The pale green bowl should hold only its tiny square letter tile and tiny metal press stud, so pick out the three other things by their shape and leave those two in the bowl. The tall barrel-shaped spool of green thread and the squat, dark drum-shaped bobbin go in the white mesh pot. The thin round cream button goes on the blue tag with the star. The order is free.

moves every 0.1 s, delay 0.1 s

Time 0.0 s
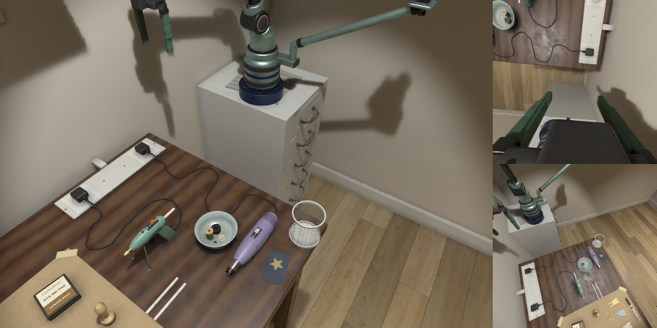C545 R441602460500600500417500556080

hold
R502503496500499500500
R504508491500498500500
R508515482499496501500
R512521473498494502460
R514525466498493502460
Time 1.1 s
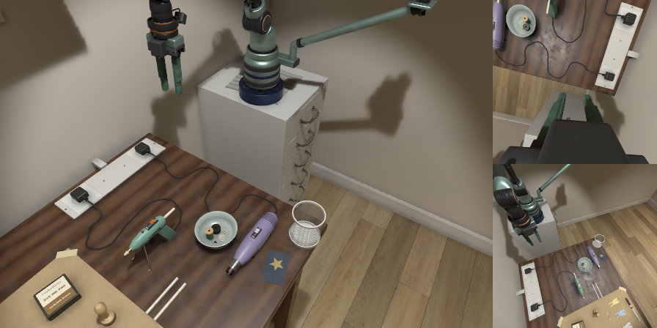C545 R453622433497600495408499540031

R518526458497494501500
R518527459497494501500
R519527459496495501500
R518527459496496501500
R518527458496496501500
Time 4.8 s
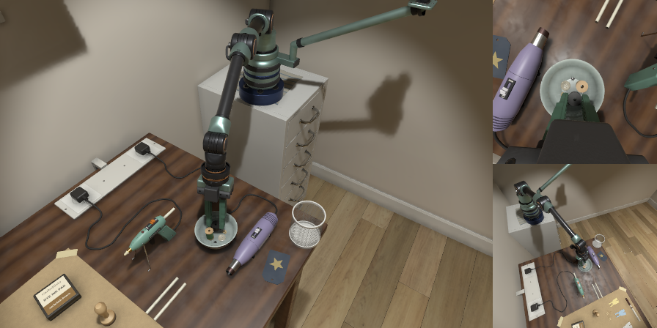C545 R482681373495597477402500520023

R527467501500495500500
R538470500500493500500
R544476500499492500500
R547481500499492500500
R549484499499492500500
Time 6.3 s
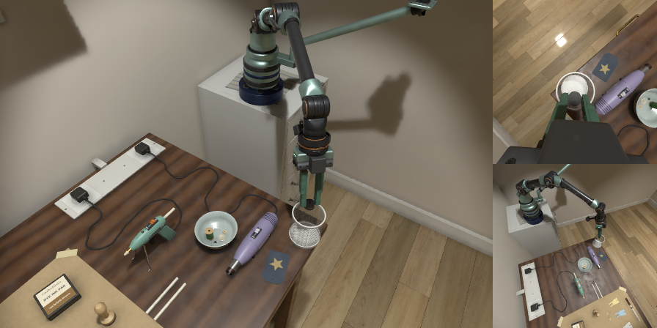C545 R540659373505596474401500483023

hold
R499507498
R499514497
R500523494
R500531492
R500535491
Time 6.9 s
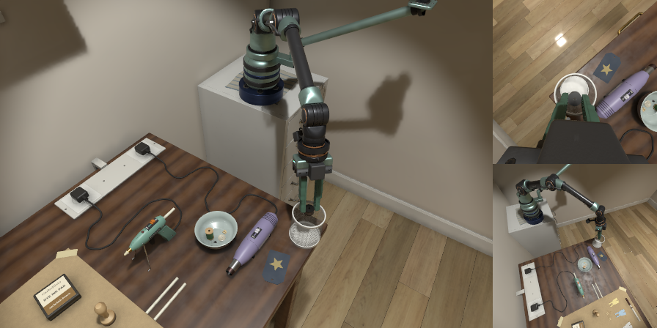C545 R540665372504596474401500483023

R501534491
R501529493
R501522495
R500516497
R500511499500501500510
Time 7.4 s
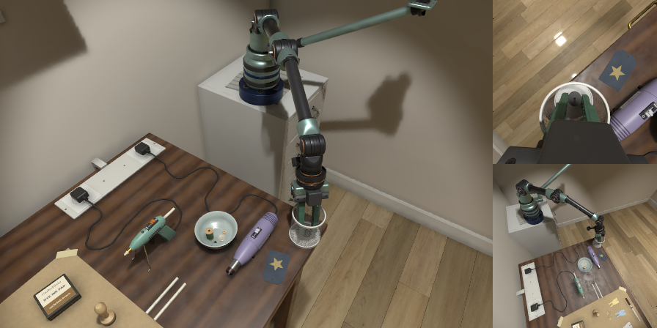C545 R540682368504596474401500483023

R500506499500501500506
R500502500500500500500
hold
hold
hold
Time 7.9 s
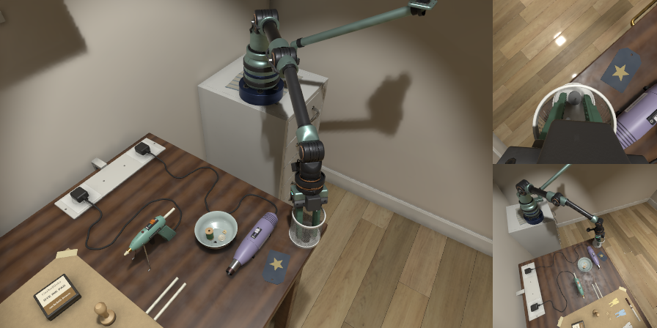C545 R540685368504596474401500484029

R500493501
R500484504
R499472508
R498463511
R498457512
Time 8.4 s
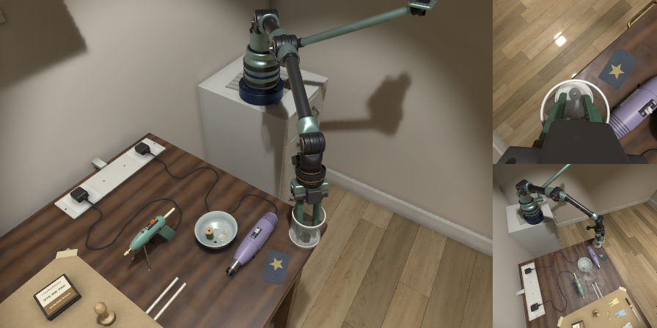C545 R540678369504596474401500484029

R496455512
R483463509499503500500
R468474504498506500500
R457487499498508500500
R452498497497509500500
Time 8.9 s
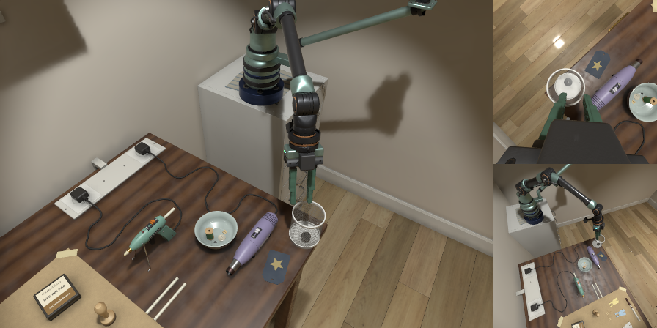C545 R532657374504596471401500488029

R450505496497509500500
R449507495497509500500
R449509495497509500500
R450511495496508500500
R451515495496508501500
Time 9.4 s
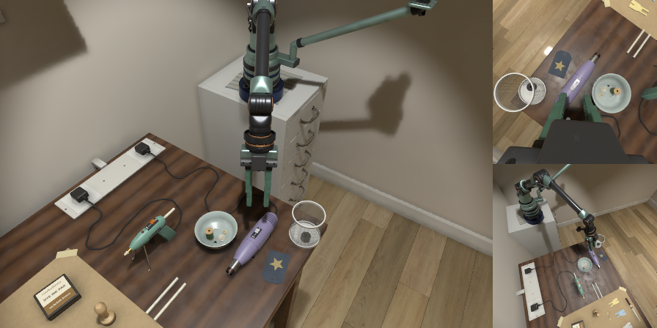C545 R506659371498594466400500505029

R453519496497508501500
R458522497497507500500
R464523497497506501500
R474520498498504501500
R483513499499503500500
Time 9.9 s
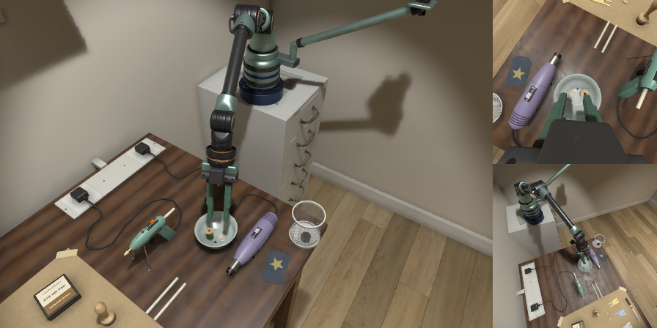C545 R483670368493592461402500519029

R491506499
R497502500
hold
hold
R500507500
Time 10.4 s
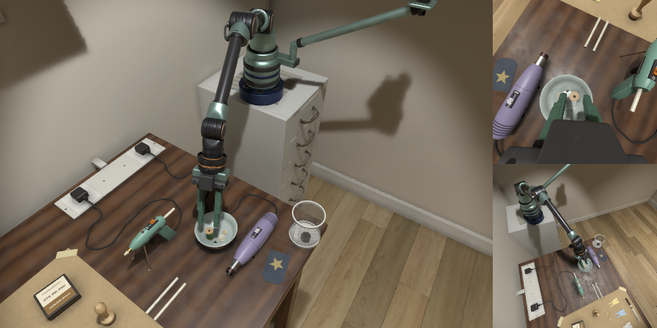C545 R478673368491591460402500521029

R500514500
R500516500
R500516500
R500514500
R500511500
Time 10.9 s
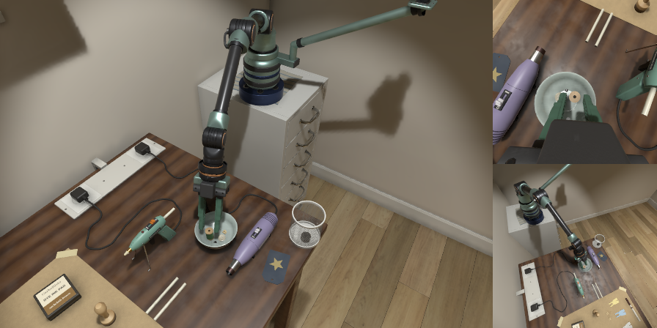C545 R478681368491591460402500521029

R500506499
hold
hold
R500500501500500500471
hold
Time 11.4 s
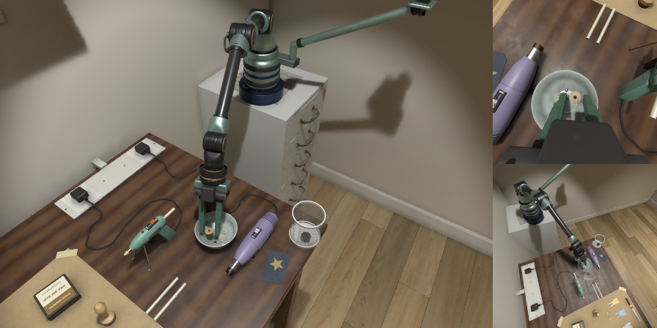C545 R478683368491591460402500521029

hold
hold
R500498499
R500492499
R501484500
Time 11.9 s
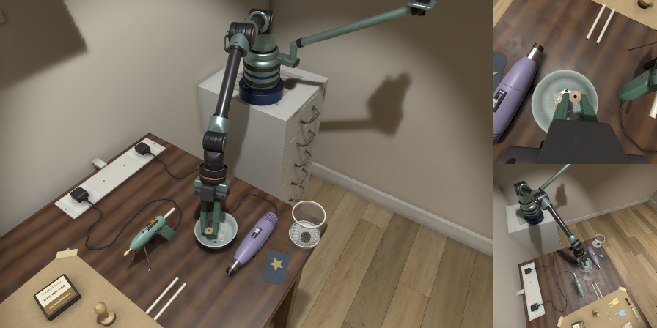C545 R478682368491591460402500521019

R508473502500498500500
R517465502500497500500
R529466503501495500500
R540471503501493500500
R547477504501492500500
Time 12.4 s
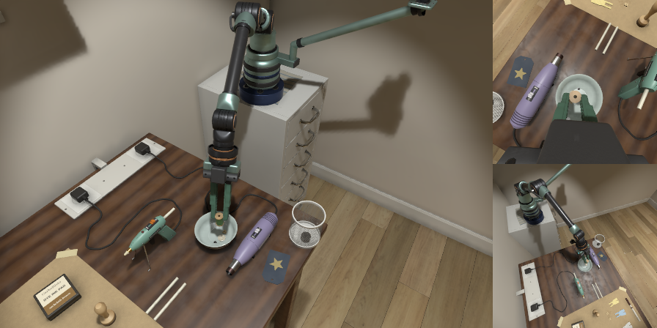C545 R488667369494591460401500515019

R550482504502492500500
R551485504502492500500
R553487504501491500500
R553490504501490500500
R553492504501491500500
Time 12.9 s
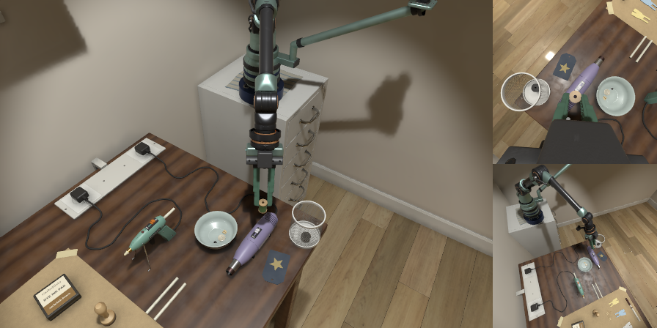C545 R515657372500592461400500499019

R551496504501491500500
R546500504501492500500
R535502503501494500500
R524502502501496500500
R513502501500498500500
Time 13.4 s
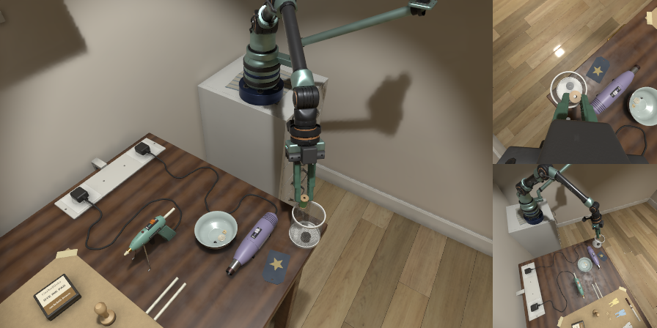C545 R537656374506593464401500484019

hold
hold
hold
R500505498
R500512495501500500500
R501521492
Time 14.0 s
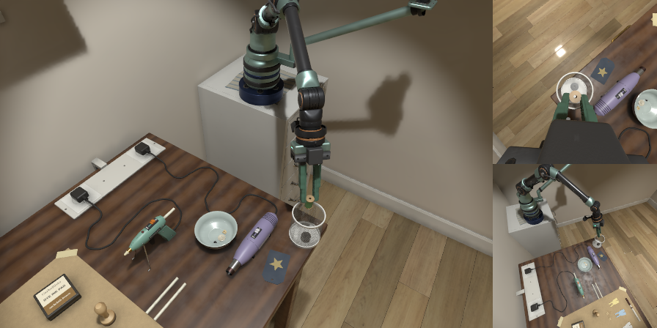C545 R539658374506593464401500483019

R502528490501500500500
R502531489501500500500
R501531489
R501526491
R501519494
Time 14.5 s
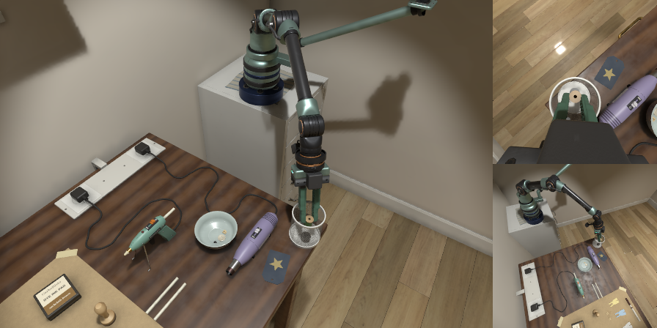C545 R540673369506594466401500483019

R500514497
R500511499500500500510
R500506500500500500506
hold
hold
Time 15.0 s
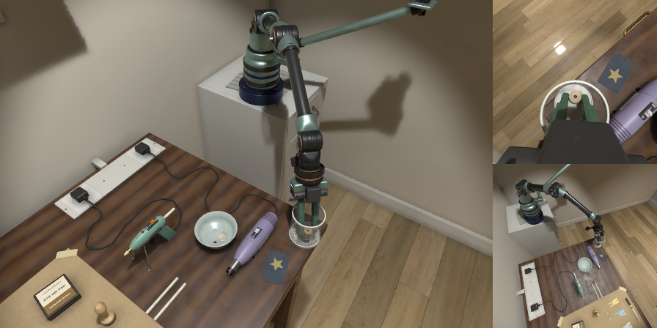C545 R541680367506594466401500483029

R500500500
hold
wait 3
R500493503
R499484506
R499472510
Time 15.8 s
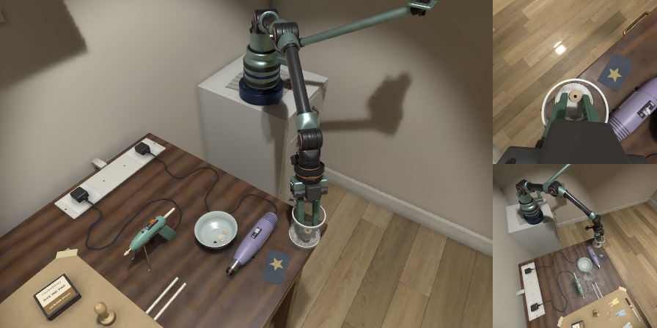C545 R540678368506594466401500483025

R497464513
R493458514500501500500
R487459513500502500500
R472473506499505500500
R457490497497508500475
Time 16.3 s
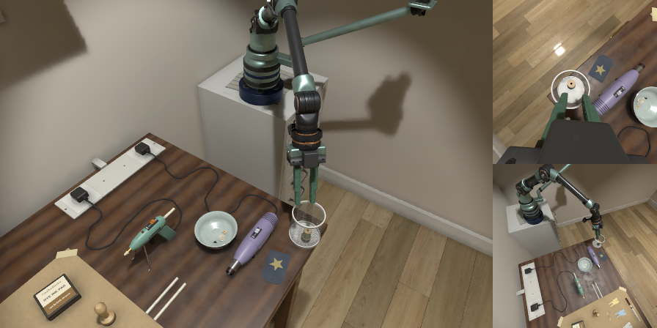C545 R536658374505593464401500486025

R451502492497509500500
R451509492497509500500
R451514492496509500500
R451518492497508500500
R453522492497508501500
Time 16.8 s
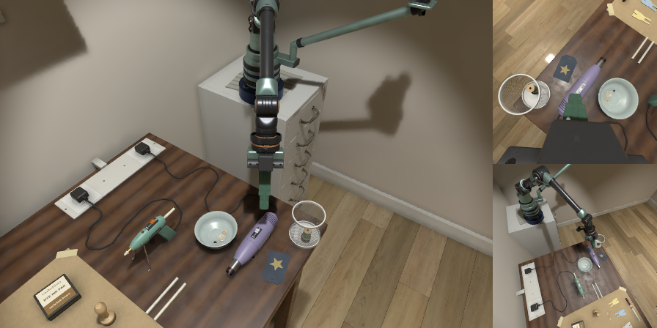C545 R510661370499591458400500503000

R455525492496507501500
R460526493497507501500
R465526494498506500500
R474521496498504500500
R483514498498502501500
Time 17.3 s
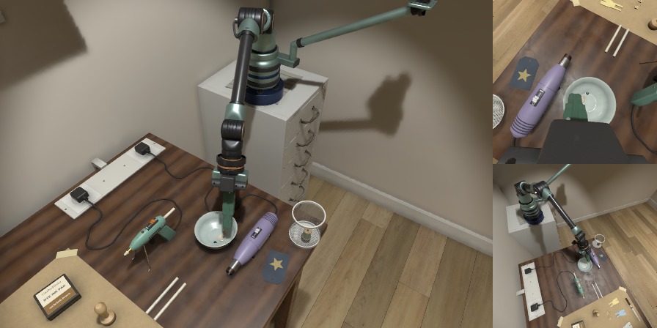C545 R489675366493589455401500515000

R491506499499501500500
hold
hold
hold
R500507500
R500514499500500500500
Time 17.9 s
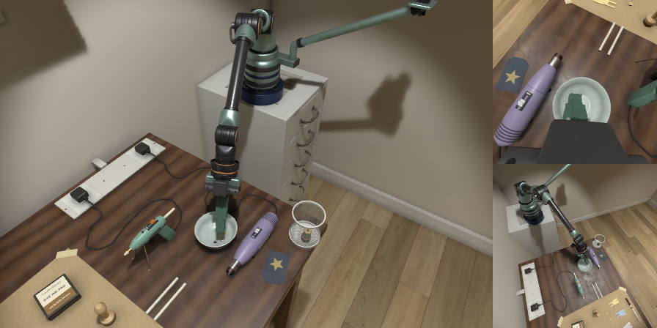C545 R485678365492588454401500517000

R499517499
R499516499
R500513500
R500509500
R497505501
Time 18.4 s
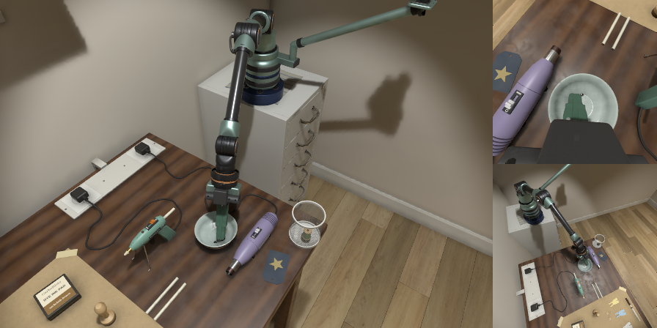C545 R485685365492588454401500517000

R494502503500501500500
R492502504500502500500
R492502504
R494502503
hold
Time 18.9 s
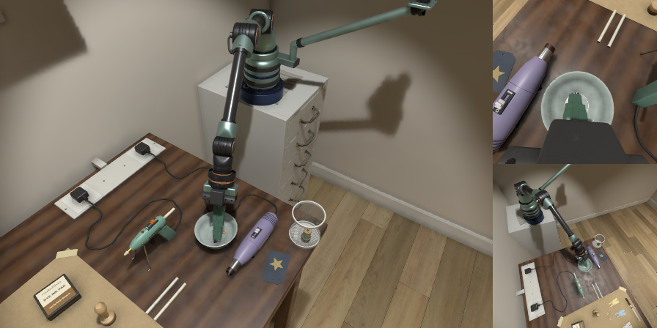C545 R483686366491588453402500518000

hold
hold
R500499502
R501495503501500500527
R501495501
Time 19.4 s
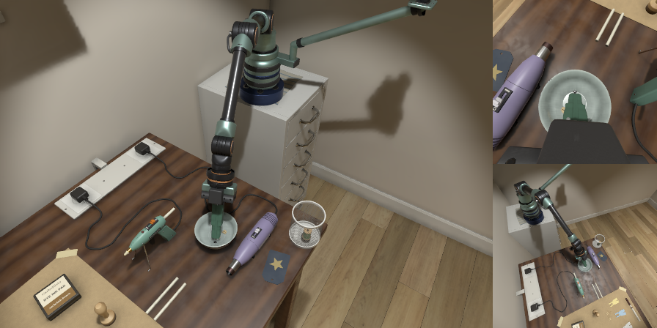C545 R482686367491588454402500518000

hold
hold
hold
R500502500
R500504500
R500505500
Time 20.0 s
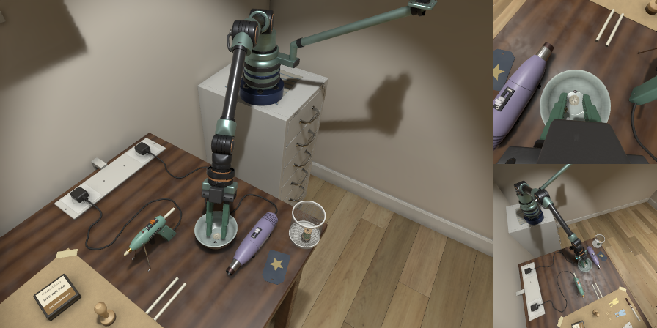C545 R482686367491588454402500518027

R500505499
hold
hold
R500501501500500500473
hold
hold
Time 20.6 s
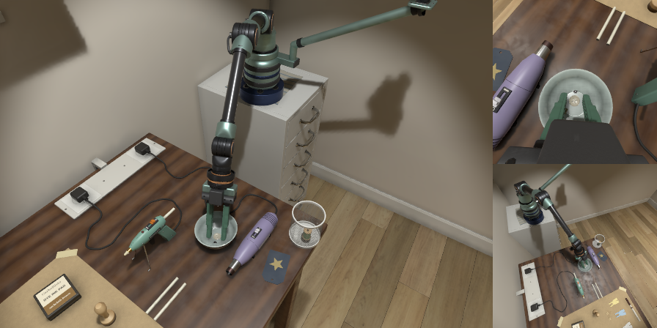C545 R482687367491588454402500518027

hold
R500499500
R500492500
R501482499
R507471496499499500500
